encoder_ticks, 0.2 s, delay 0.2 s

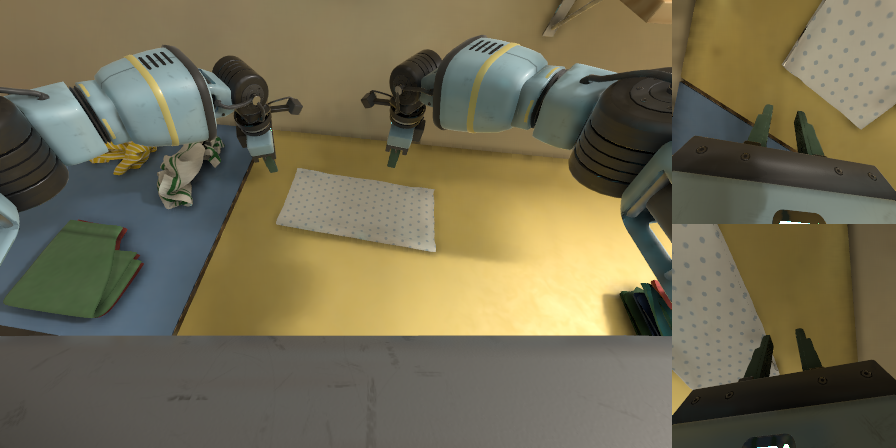R joints 118 15 -109 55 -85 70 -33, 672 -145 67, 13 -2 -99, 95 -27 12, 33. L joints 115 23 -100 69 -95 71 -31, 651 157 72, 17 -2 -99, -97 -20 -16, 31. Torso joints 388. Base. Head 0 58. Camera 190 0 516, 53 0 -85, 0 -100 0
3395,2213,810,2678,1085,2842,1670,33,3362,2313,907,2833,969,2855,1693,31,388,0,0,2048,2048,2708

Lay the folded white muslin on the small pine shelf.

3396,2195,807,2672,1092,2859,1841,33,3370,2340,906,2971,935,2860,1932,37,388,0,0,2048,2048,2707
